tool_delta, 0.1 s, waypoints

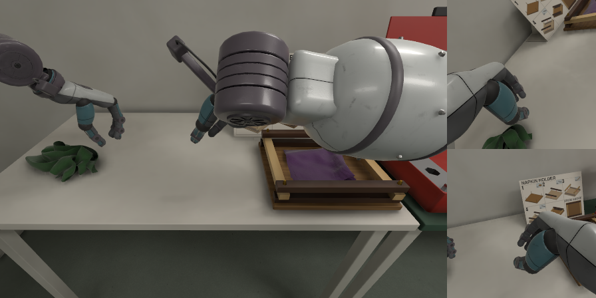R -45 246 415, -52 80 29, 47 -1 88, 28, tips 22 34 153, 30 83 154, 6 83 154. L -323 318 508, 0 100 -1, -50 -1 -87, 24, tips 22 -36 153, 30 -80 155, 6 -80 154. Base. Head 0 35. Camera 431, 0 58 81, 100 0 0

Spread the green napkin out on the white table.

R525480546500508501500t500499500i500501500m500501500 L466507508501499495501t500500500i500500500m500500500 B500500500 E505500
